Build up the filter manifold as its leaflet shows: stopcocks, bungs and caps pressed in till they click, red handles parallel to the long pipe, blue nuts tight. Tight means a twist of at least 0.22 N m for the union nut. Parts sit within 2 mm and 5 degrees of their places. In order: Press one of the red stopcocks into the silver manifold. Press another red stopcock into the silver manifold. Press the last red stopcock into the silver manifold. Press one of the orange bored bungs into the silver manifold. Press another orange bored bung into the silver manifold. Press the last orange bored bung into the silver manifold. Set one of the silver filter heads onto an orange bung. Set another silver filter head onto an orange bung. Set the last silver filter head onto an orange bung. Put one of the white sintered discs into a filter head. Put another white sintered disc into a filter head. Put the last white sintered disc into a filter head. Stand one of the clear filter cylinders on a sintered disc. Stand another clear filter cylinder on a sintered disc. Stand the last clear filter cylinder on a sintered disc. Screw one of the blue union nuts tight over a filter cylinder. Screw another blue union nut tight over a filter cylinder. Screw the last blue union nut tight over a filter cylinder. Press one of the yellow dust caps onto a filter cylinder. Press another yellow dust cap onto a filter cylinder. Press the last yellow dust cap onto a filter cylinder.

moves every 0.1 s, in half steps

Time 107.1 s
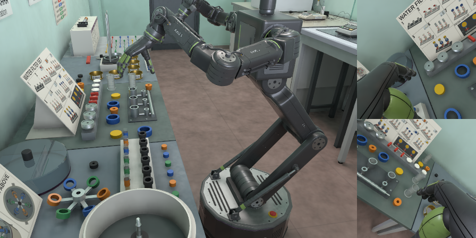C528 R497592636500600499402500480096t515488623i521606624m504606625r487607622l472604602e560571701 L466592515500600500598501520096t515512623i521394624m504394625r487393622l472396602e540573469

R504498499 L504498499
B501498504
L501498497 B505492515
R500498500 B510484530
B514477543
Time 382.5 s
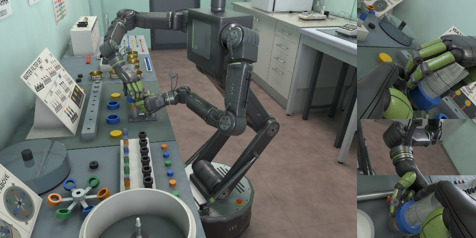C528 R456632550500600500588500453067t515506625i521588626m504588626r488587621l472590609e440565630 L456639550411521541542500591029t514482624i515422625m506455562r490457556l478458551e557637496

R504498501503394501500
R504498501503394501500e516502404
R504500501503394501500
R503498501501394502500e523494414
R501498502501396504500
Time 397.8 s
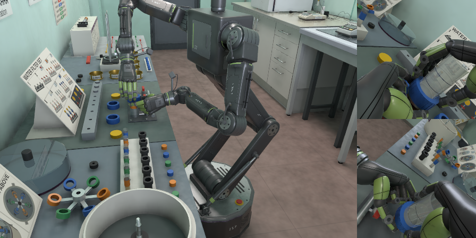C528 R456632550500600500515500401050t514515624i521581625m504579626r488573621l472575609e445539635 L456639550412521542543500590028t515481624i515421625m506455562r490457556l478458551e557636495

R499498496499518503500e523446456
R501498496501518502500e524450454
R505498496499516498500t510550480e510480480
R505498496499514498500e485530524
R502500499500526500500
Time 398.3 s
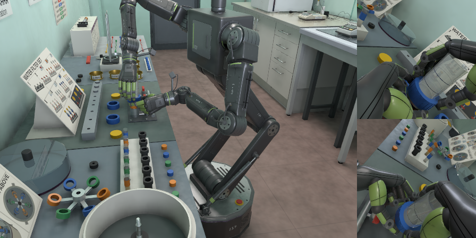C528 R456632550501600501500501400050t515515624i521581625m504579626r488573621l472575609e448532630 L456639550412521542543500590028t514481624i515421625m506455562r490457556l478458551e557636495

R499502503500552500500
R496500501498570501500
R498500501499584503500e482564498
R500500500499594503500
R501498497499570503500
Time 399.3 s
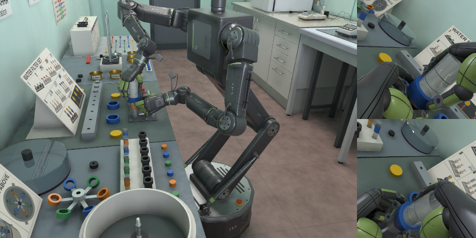C528 R456632551501600500431500428050t516515624i521581625m504579626r488573621l472575609e441553633 L456639550412521542542500591028t514481624i515421625m506455562r490457556l478458551e557637495

Rt500499500i500501500m500501500 Lt500501500i500499500
Rt501497500i500503500m500502500r500503500l500503500 Lt501503500i501498500
Rt501496500i500504500m500504500r500505500l500505500 Lt501505500i501496500
Rt500487499i500512500m500512500r500515500l500515500 Lt502508500i501495500m500501504r500501502l500501501
Rt499489499i500509500m500509500 Lt501508500m500501506r500500504l501502505
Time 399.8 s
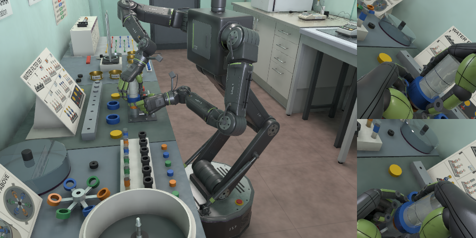C528 R456632550500600500430500428069t516505624i521590626m503587626r488582622l472586610e441553632 L456638550411521541542500591038t515488624i515415625m506455564r490458557l478458552e556637496

Rt499494500i500502500m500504500l501508499 Lt501504500i501497500r500501504l500501503
Rt499502500i500496499m500499499 Lt500501500i500501500m500500506r500503504l501502505
Rt499504501i500496500 Li500503500m500500505r500502504l500500503
Rt500504500i500498500l500501500 Lm500501505r500502504
Rt500502500 Lr500500502l500500502
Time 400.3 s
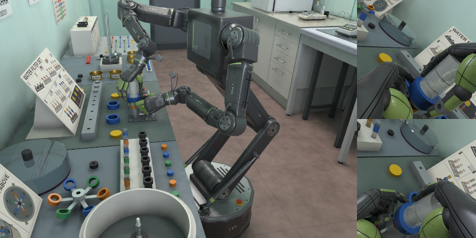C528 R456632550500600500430500428069t515504624i521588625m504588625r488588621l473590609e441553632 L456638550411521541542500591039t515490624i515416625m506456573r490460563l478460557e556637496

Lr500500502
hold
Li500501500r500500502l501500501
R503494501 Li500502500
R503490501
Li500501500l500501501
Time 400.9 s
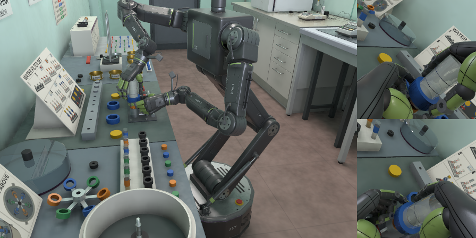C528 R456631551500600500430500428068t515505624i521588625m504588625r488588621l473590609e441553632 L456638550411521541542500591038t515490624i515417625m506457574r490460566l479460559e556637496

hold
R502496499
hold
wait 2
Lt500496500i500505500
hold
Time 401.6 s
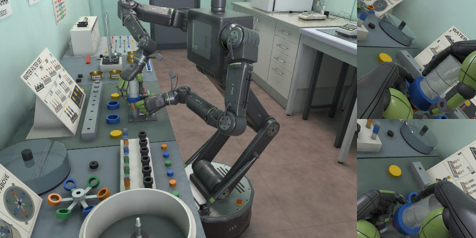C528 R456631550500600500430500428068t515505624i521588625m504588625r488588621l473590609e441552632 L456638550411521541542500591037t515489624i515417625m506457574r490460566l478461560e556637496

Lt500496500i500501500
Lt500496500i500498500
Lt500492499i501509499r500499499l500500499
Lt501480497i502524496m500500497r500500497l501500497
Lt503470493i504535491
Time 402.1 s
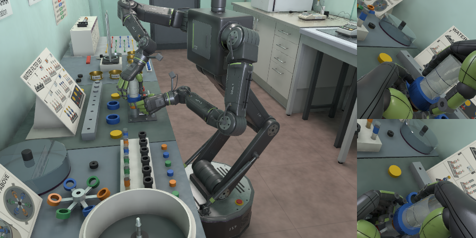C528 R456631550500600500430500428068t515505624i521588625m504588625r488588621l473590609e441552632 L456639550411521541542500591029t514483624i515422625m506457573r490460565l478461559e556637496

Lt504470492i504533490m500500497r500500497l501499497
Lt505467490i505535489m500500497r500500497l501499497
Lm500500497r500500497
Lm500500497r500500497l500500498
Lt504468491m500500497r500500497l500500498
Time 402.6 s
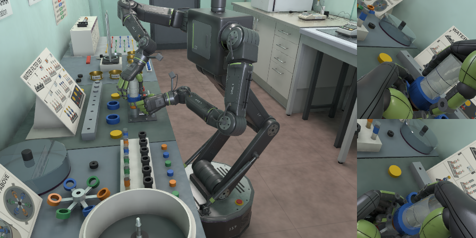C528 R456631550500600500430500428068t515505624i521588625m504588625r488588621l473590609e441552632 L456639550411521541542500591027t515482624i516423625m506457568r490460561l479460555e556637496

hold
R503500501i500495500m500495500r500495500l500495500 Lm500500497r500499498l500499498
R506502500
R510504499i500495500m500495500r500495500l500496500
Ri500495500m500495500r500495500l500495500 Lm500499498r500499498l500499499
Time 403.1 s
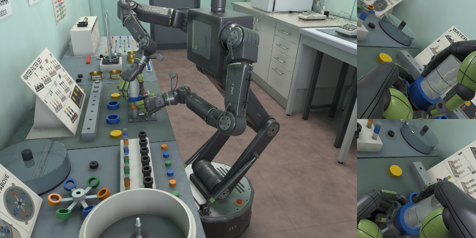C528 R456631550500600500430500428064t515505624i521584625m504584625r488584621l473585609e441553632 L456639550411521541542500591027t515482624i516423625m506457565r490459558l479459552e556637496

R504500501i500495500m500495500r500495500l500494500
Ri500499500m500495500r500495500
Rt500503500i500499500m501500500r500496500l500497500 Lt505467491m500499499r499498499
Rt500517499i500492499m501497499
R503498501500508500500t502535494i500482497m501492498e501494489
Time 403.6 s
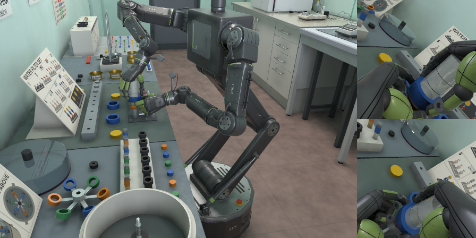C528 R457632550500600500430500428056t515510624i521581625m504581625r488577621l473579609e441553632 L456639550411521541542500591028t514482624i516423625m506455562r490457556l478459551e557637496

R503498501500534500500t504548486i499472494m500485497e501500466
R500498500500558500500t505546485i499471493m500484496
R499500498500568500500t507548483i499467491m500479495r500495500l500495500
R499498498500560500500t509548483e505510441
R500498500500536500500t512548482 Lt507467491
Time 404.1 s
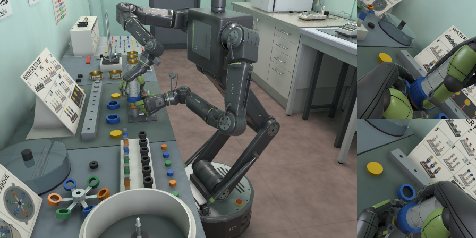C528 R457632550500600500407500463051t509514624i523579625m504580625r488574622l473576609e442555619 L456639550412521542543500590028t514482624i517423625m506455562r490457556l478459551e557636496

Rt514549481m500479494r500493499
Rt516550481i496469491l500499500
hold
R503498501500508500500t516550481r500494499
R502498499500530500500i496468491r500496499
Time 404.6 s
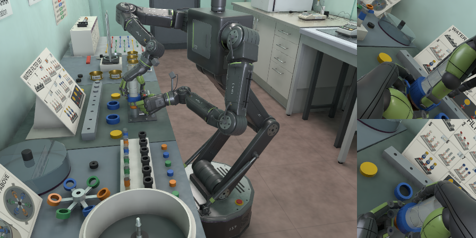C528 R457632550500600500404500472051t510513624i524578625m503579625r487570622l473573609e442555617 L456639550412521542543500590028t515482624i517423625m506455562r490457556l478459551e557636495

R502498499500542500500t515551481r500499500
R502498499500528500500t514551480r500502500
hold
Rt515551480r501498499
Rr501495499
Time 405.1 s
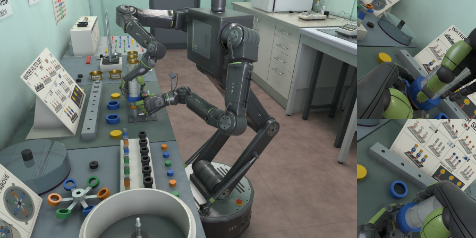C528 R457632550500600500400500491051t512513624i522579625m503579625r487571621l473573609e443557613 L456639550412521543544500590028t515482624i517423625m506455562r490457556l478459551e557636495

Rt510535491i498478495m501487497r500497499 Lt505479496i501524495
Rt500509500i500495500m500497500r500501500 Lt501495499i500506499
Rt496499499i501501500m500502500r499504501l500502500 Lt499502500i500499500
R502500499500504500500t497497499i500504500m500504500r500506501l500504500 Lt500504500i501497500
R503500501t499493499i500506500m500507500r500511500l500510500 Lt500509500i501494500m500500501r500500501l500500501
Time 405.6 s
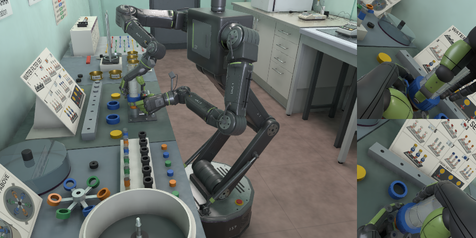C528 R456632550500600500400500493056t512510624i522581626m503581625r487572622l473575609e443557612 L456638550412521542543500590032t514484624i516420626m506455562r490457556l478459551e556636496

Rt501487500i499515500m501515500r500516500l500515500 Lt501514500i500487500m500501505r500502504
Rt502491500i499509500m501510500r500515500 Lt501514500i499487500m500502507r500501503l501502505
Rt502498501i499502500m501503500 Lt500506500i498494500m500502507r500502506l500501503
Rm500497500l500503499 Lt500499500i499502500m500500506r500500504l501503504
Rt501504501i500497500m500497500 Li499505500m500500505r500500504l501502503
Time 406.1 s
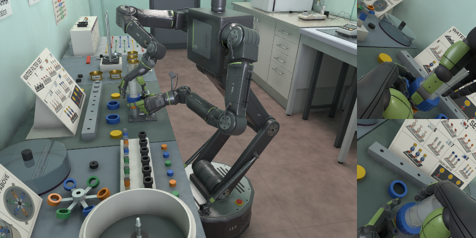C528 R457632550500600500400500493074t514502624i521590626m504591626r487590622l472590609e443558612 L456638550411521541542500591050t515497624i515408626m506457571r490459562l478460556e557636496

Lr500500502l501501503
Lm500500502r500500502
R501492502500496500500 Lr500500502
R501474502500482500500 Ll500499501
R502454499500466500500e497462539 L508496497r500501501
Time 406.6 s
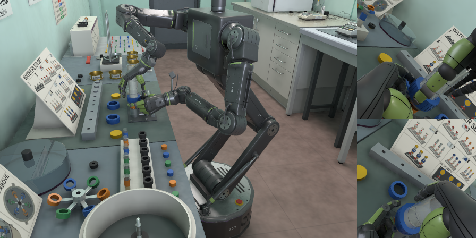C528 R456630550500600500401500488070t515504625i521589626m504590626r487590622l472591609e442556614 L456638550411521541542500591046t515495624i515412626m506457574r490459565l479461559e557636496

R503434501500450500500e499446559 L526492491
R503422501500440500500e501444578 L549488481
R502416499498436501500e506454585 L566482471
R493424492500434500500e507468582 L571480467
R473452471500434500500e504492556 L560484473
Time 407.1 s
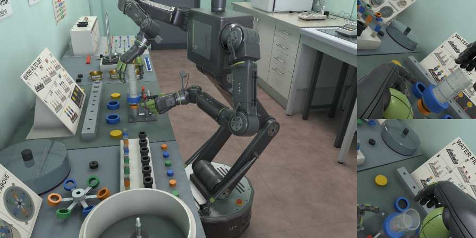C528 R456610549500600500423500436070t515504625i521589626m504590626r487590622l472591609e444543634 L470635544411521541542500591046t515495624i515412626m506457574r490460566l478461559e568633488

R451480451500436500500e499510522 L540490482
R436496437500438500500 L518494490
R430506431500440500500
R433510434500444500500
R436510435500446500500
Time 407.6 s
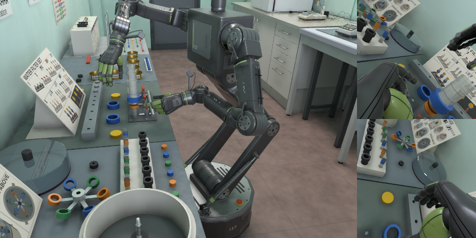C528 R441608534500600501466501406070t515504625i521589626m504590626r487590622l472591609e442549632 L475634541411521541542500591046t515495624i515412626m506457574r490460566l478461559e573630485

R437510435500446500500 L503498501
R438516437500446500500e499580422
R450542447498454501500
R461570461498464501500
R478582478499478503500
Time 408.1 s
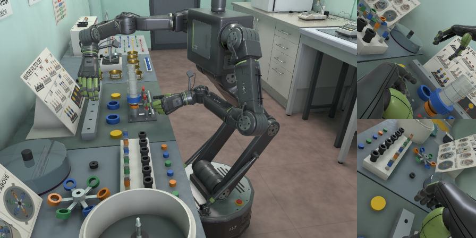C528 R425616517501600500512500401070t515504625i521589626m504590626r487590622l472591609e443568611 L475634541411521541542500591046t515495624i515412626m506457574r490460566l478461559e573630485

R494588494
R499574503499498503500
R501554504e504528492
R501530502e502510495
hold
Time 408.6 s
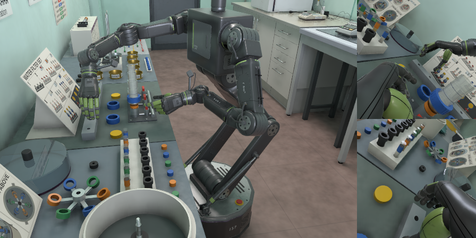C528 R423636515501600500519500402070t515504625i521589626m504590626r487590622l472591609e444578608 L475634541411521541542500591046t515495624i515412626m506457574r490460566l478461559e573630485

R501498502
hold
hold
hold
B498498500
B490491500
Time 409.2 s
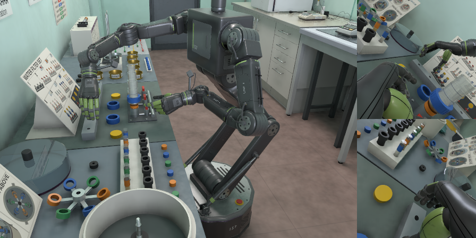C528 R424636516500600500519500402070t515504625i521589626m504590626r487590622l472591609e444578608 L475634541411521541542500591046t515495624i515412626m506457574r490460566l478461559e573630485

B478481500
B468473500
B464470499
B467473499
B477481500
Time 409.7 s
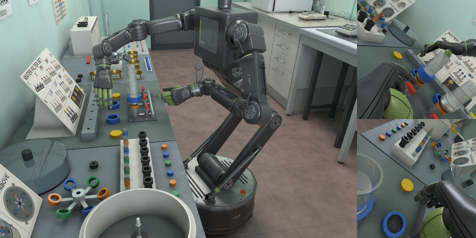C528 R433635538500600499518499402070t515504625i521589626m504590626r487590622l472591609e453577628 L485633564411521541542501591046t515495624i515412626m506457574r490460566l478461559e581630504

B489491501
hold
hold
hold
hold
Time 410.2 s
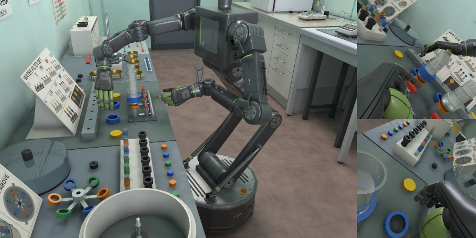C528 R433636537501600500519500402070t515504625i521589626m504590626r487590622l472591609e455578630 L485634562411521541542500591046t515495624i515412626m506457574r490460566l478461559e583630507

hold
hold
hold
hold
hold
